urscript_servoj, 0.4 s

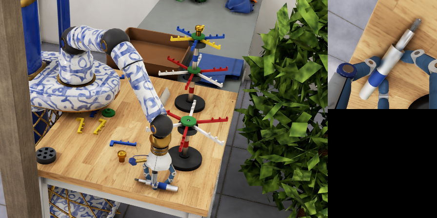R joints 40 62 4 69 -5 49 -125, 520 -355 19, 0 0 -100, -1 100 0, 42, tips 0 -11 148, 31 21 147, -32 21 147. Torso joints 589. Base. Camera 794 -1543 1132, -19 82 -55, 96 27 7
servoj([0.6984, 1.0823, 0.0758, 1.2082, -0.0939, 0.8571, -2.1838])
rq_move(180)
set_thumb([0.000, -0.011, 0.148])
set_index([0.031, 0.021, 0.147])
set_middle([-0.032, 0.021, 0.147])
set_torso([0.589])
set_base([0.000, 0.000, 0.0000])

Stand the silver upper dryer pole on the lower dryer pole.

servoj([0.7004, 1.0282, 0.0806, 1.2168, -0.0961, 0.9090, -2.1861])
rq_move(207)
set_thumb([0.000, 0.005, 0.139])
set_index([0.029, 0.011, 0.145])
set_middle([-0.029, 0.010, 0.145])
